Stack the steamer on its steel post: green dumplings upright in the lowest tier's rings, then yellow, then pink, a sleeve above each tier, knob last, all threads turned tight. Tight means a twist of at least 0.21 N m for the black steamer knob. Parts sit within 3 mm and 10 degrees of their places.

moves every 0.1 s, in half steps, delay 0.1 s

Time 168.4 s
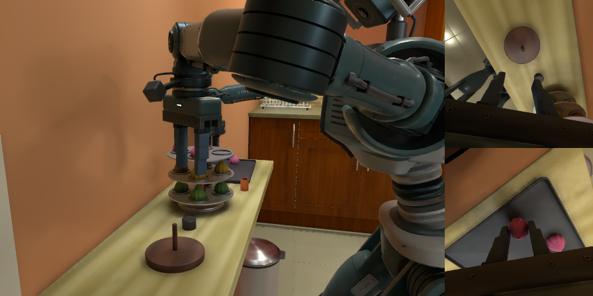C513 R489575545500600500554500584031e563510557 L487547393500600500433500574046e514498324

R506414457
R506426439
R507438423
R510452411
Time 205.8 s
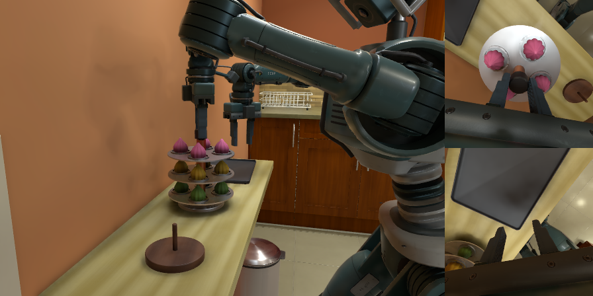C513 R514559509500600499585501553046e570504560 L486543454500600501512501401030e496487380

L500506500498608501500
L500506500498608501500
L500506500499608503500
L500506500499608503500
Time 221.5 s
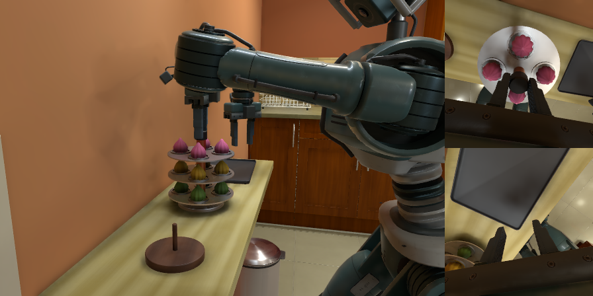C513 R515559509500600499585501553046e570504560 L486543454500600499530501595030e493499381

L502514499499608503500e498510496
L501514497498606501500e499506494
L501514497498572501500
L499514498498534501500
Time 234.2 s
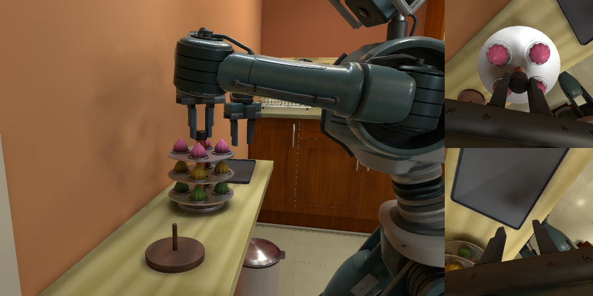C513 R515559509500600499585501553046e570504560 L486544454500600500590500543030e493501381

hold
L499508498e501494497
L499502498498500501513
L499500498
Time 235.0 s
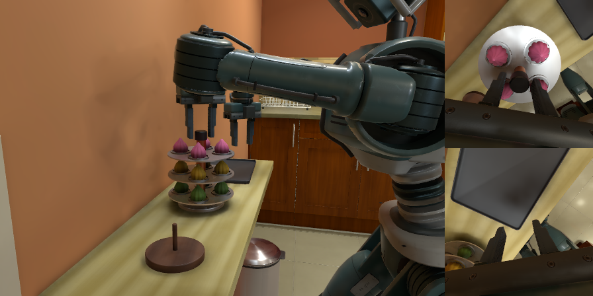C513 R514559509500600499585500553046e571504560 L486544454500600500591500541043e493500381

L500500500500414500500
L501500502500398500500
L500500500502394499500
L500500500502392499500
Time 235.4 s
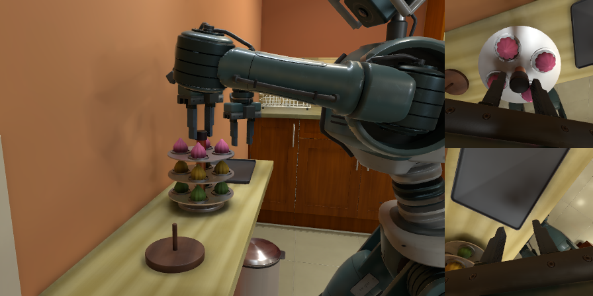C513 R514559509500600499585500553046e570504560 L486543454499600499558501582043e493499381

L500500500501392497500
L500500500501392497500
L500500500502394499500e503486496
L500502500502392499500
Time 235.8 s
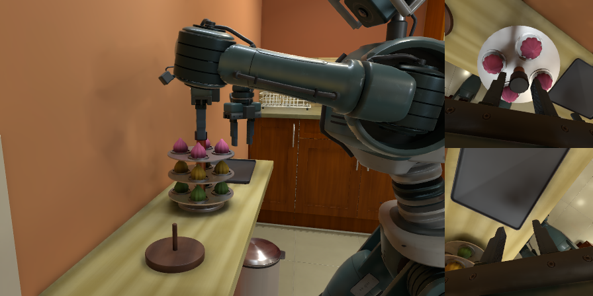C513 R514559509500600499585500553046e570504560 L486543454500600499469501595043e493497380

L500502500501394497500
L500500500499394498500
L500500500500394500500
L500500500502394499500e504484498
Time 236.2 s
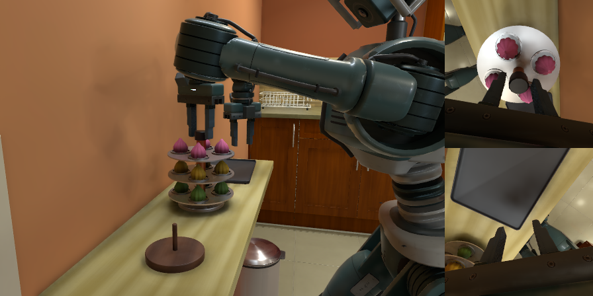C513 R514559509500600499585500553046e570504560 L486544454501600499409501542043e494495380

L500500500502394499500
L500500500502392499500
L500500500502392499500
L500500500499392498500
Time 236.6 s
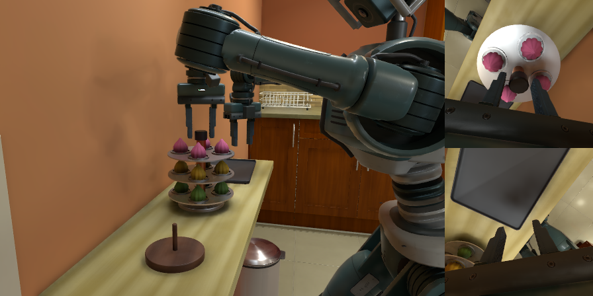C513 R514559509500600499585500553046e570504560 L486544454500600501407501463043e495491379

L500500500501392497500
L500500500502392499500e506478499
L500500500500392500500
L503500501499394498500
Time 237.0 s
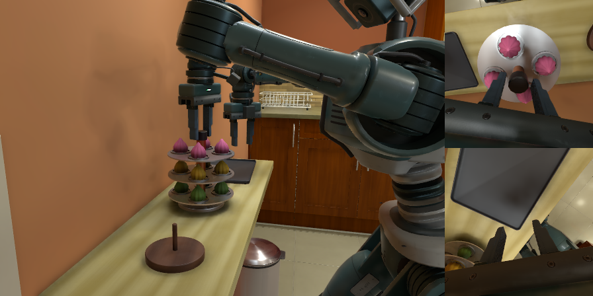C513 R514559509500600499585500553046e570504560 L486543454500600501464501407043e496487380

L500500500502394499500
L500500500502394499500
L500500500501394497500
L500500500502392499500
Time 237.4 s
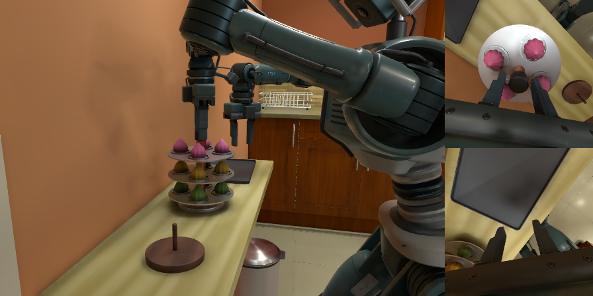C513 R514559509500600499585500553046e570504560 L486543454500600501544501410043e497484380

L500500500500400500500e512474505
L500500500500438500500
L500500500500480500500
hold
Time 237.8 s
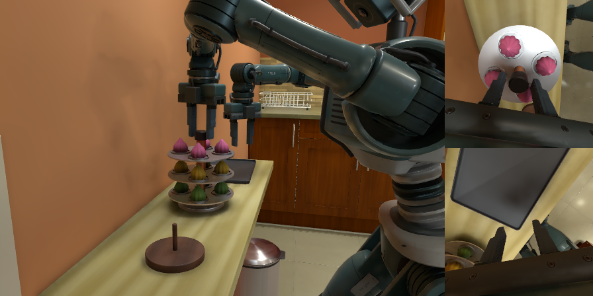C513 R515559509500600499585500553046e570504560 L486543454499600500586501448043e499480381

hold
L500500500500500500460
L500500500500500500460
L500500500500500500460
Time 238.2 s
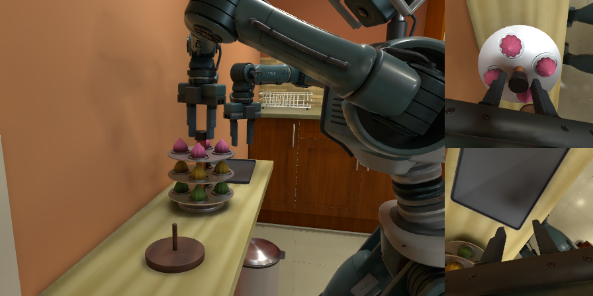C513 R514559509500600499585500553046e570504560 L486544454499600500586501450034e499480381

L500500500500502500466
hold
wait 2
L500508500
L500514500500502500500
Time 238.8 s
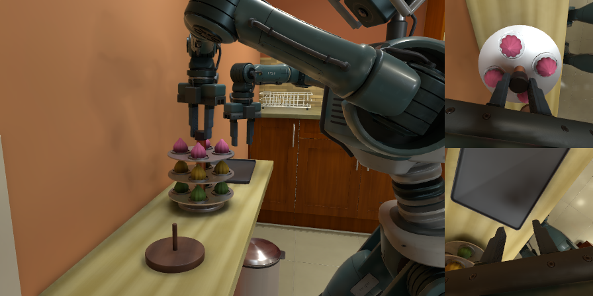C513 R514559509500600499585500553046e570504560 L486544454499600500586501449030e499480381

L500514500500516500500
L500514500500532500500
L500514500500538500500
L500514500500538500500
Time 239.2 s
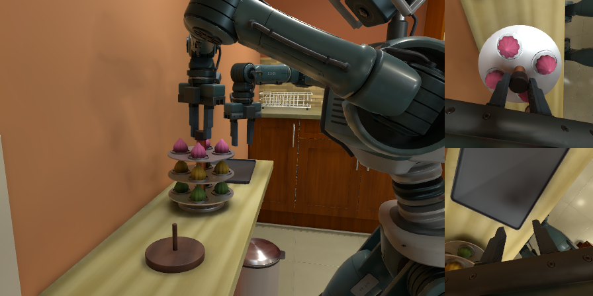C513 R515559509500600499585501553046e570504560 L486544454499600501577501436030e498482380

L500514500500538500500
L500514500500540500500
L500514500498540501500
L500514500498540501500
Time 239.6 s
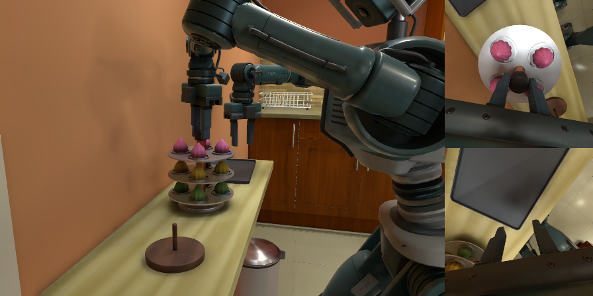C513 R515559509500600499585500553046e570504560 L486544454500600501558501419030e498483380

L500514500500540500500
L500514500500540500500
L500514500498540501500
L500514500498540501500
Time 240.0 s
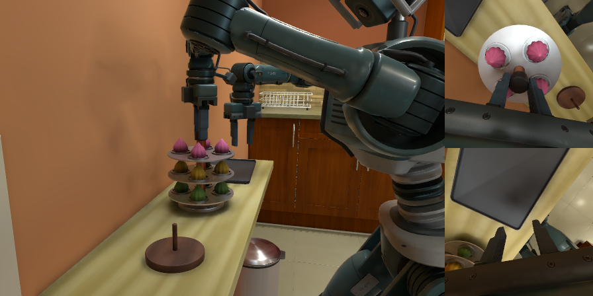C513 R515559509500600499585501553046e570504560 L486544454500600501528501404030e497485380

L500514500498540501500
L500514500498538501500
L500514500498538501500
L500514500498540501500
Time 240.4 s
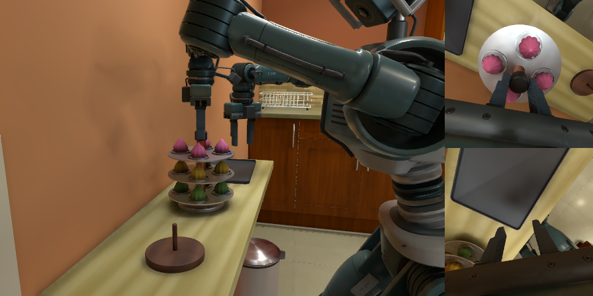C513 R515559509500600499585501553046e570504560 L486544454500600501499501400030e496487380

L500514500498540501500
L500514500498540501500
L500514500498540501500
L500514500498540501500
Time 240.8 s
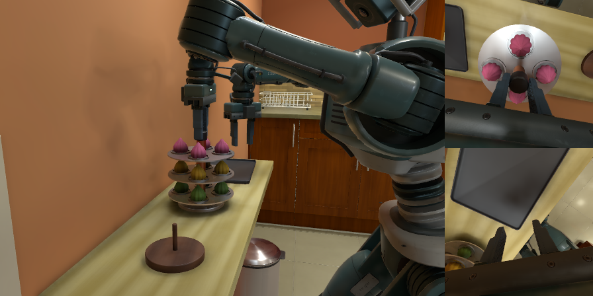C513 R515559509500600499585501553046e570504560 L486544454500600501470501405030e496488380

L500514500498540501500
L500514500498540501500
L500514500498538501500
L500514500498538501500
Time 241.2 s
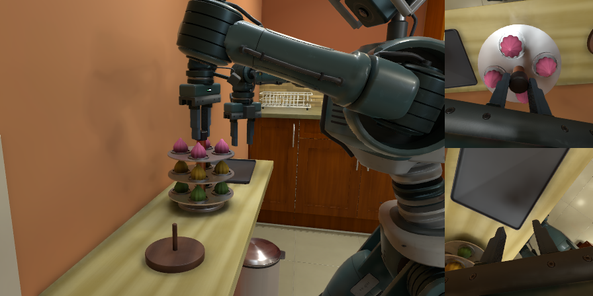C513 R515559509500600499585501553046e570504560 L486544454501600501446501416030e495489379

L500514500498540501500
L500514500498540501500
L500514500499540503500
L500514500499540503500
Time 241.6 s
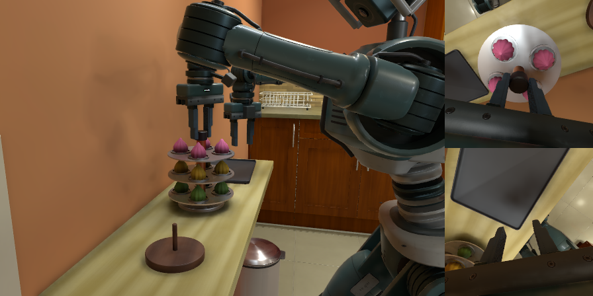C513 R515559509500600499585501553046e570504560 L486544454501600501422502438030e495491379

L499514498498538501500
L499514498498540501500
L500514500496540502500
L500514500497540504500
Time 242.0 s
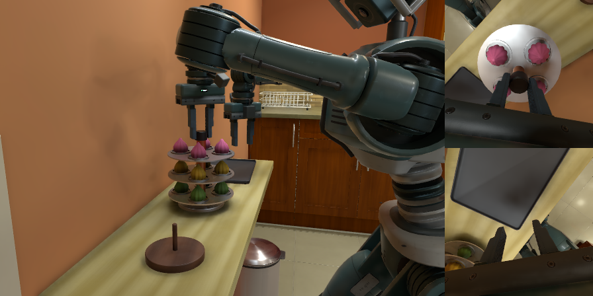C513 R515559509500600499585501553046e571504560 L486544454501600501408502460030e494492379

L499514498499540503500e500502500
L499514498498538501500
L499514498498538501500
L499514498498540501500
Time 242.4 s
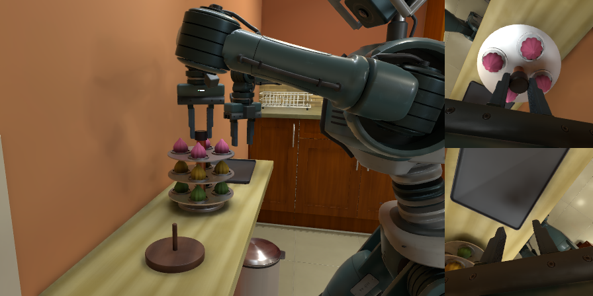C513 R515559509500600499585501553046e571504560 L486544454501600501400501492030e494493380

L500514500499540503500
L500514500499540503500
L499514498499540503500
L499514498499538503500
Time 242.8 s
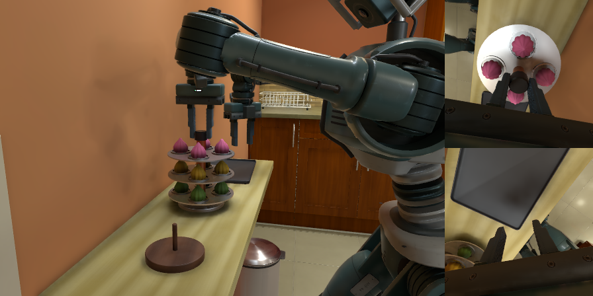C513 R515559509500600499585501553046e570504560 L486544454501600501402501522030e494494380

L499514498499538503500
L499514498499540503500
L499514498499540503500
L499514498499540503500
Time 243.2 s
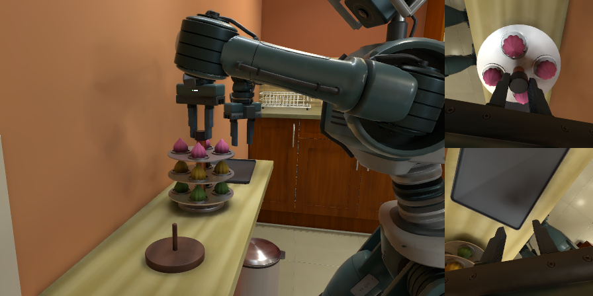C513 R515559509500600499585501553046e571504560 L486544454501600501413501549030e494495380

L499514498499540503500
L499514498499540503500
L499514498499540503500
L499514498499540503500
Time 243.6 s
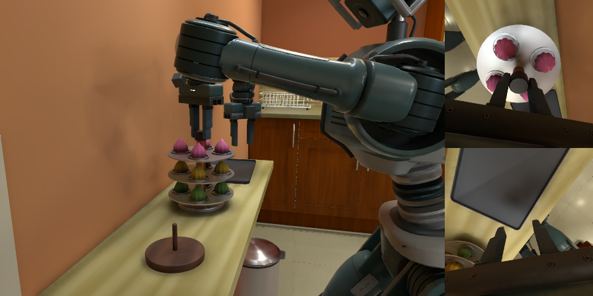C513 R515559509500600499585501553046e571504560 L486544454501600500431501573030e494496380

L499514498499540503500
L499514498499536503500
L499514498499528503500
L499514498499520503500
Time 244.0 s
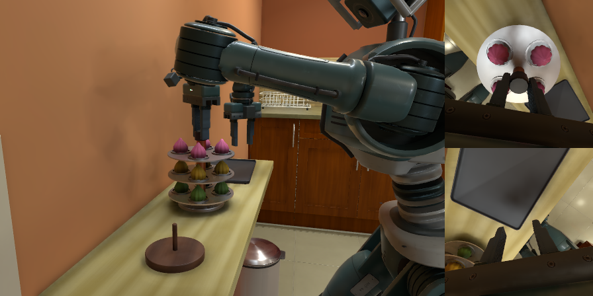C513 R515559509500600499585501553046e570504560 L486544454501600500451501587030e493497380

L499514498498516501500
L499514498500514500500
L499514498500514500500
L499514498500514500500
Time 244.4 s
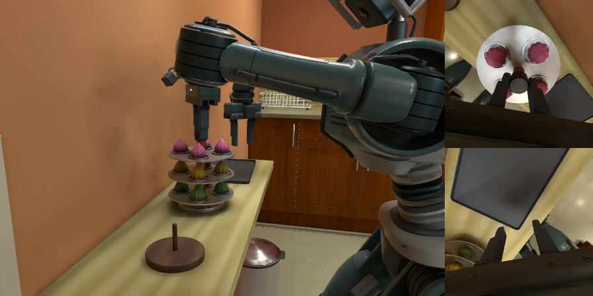C513 R515559509500600499585501553046e571504560 L486544454500600500464500593030e493497380

L499514498500514500500
L499514498500514500500
L499514498498514501500
L498500501500496500500
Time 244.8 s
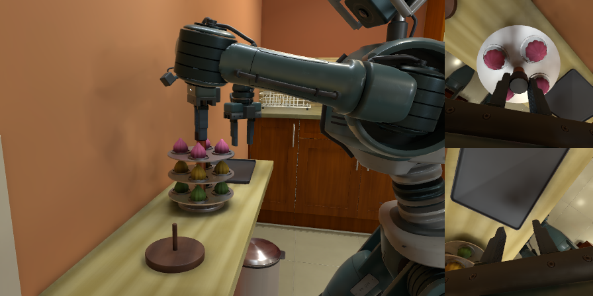C513 R515559509500600499585501553046e571504560 L486544454501600500473500596030e493498381

hold
hold
hold
hold
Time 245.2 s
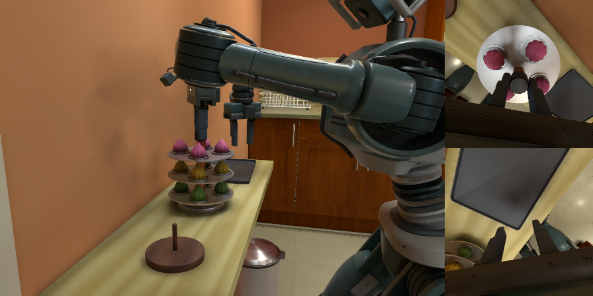C513 R514559509500600499585500553046e570504560 L486544454501600500470501596030e493498381

L500510500
L500516500
L500518500501508502500
L500518500501518502500
L500518500500524500500
L500518500500524500500
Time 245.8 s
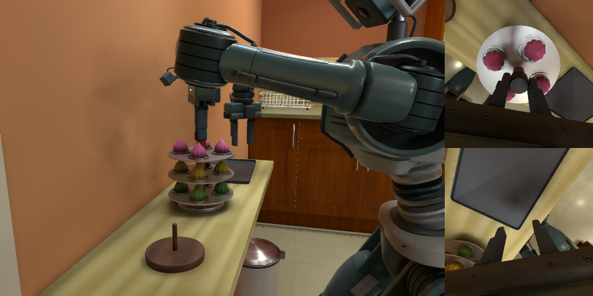C513 R515559509500600499585501553046e570504560 L486544454500600500476500597030e493498381

L500518500500524500500
L500518500500524500500
L500518500500516500500
hold
